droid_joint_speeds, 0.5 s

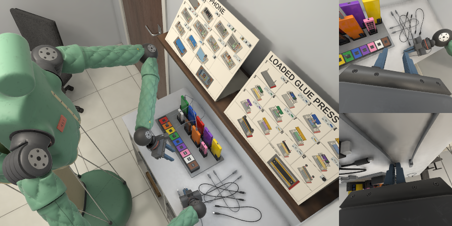R joints 35 45 -65 87 102 -61 93, 670 -196 16, -18 68 -71, -97 -26 0, 6. L joints 65 28 -98 125 18 -84 91, 608 -72 248, 64 -17 -75, -21 -98 4, 42. Torso joints 916. Base. Camera 577 -699 1625, 3 54 -84, 100 -9 -3

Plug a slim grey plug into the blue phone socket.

[0.03, 0.07, 0.02, 0.12, 0.00, -0.03, 0.09, 1.00, -0.16, -0.16, 0.01, -0.08, -0.14, -0.41, 0.34, 0.62, -0.001, 0.000, 0.000, 0.000]
